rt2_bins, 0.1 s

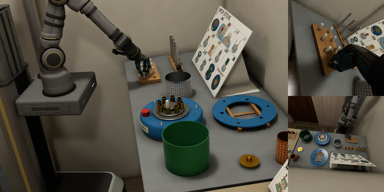R 419 140 47, 0 0 -100, 64 77 0, 5, tips 13 29 104, 20 45 106, 6 47 105. Base. Camera 693 -1377 734, -16 87 -46, 99 13 -10

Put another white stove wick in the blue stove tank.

0 128 128 129 128 128 128 255 128 128 128 128 127 128 128 128 128 128 128 128
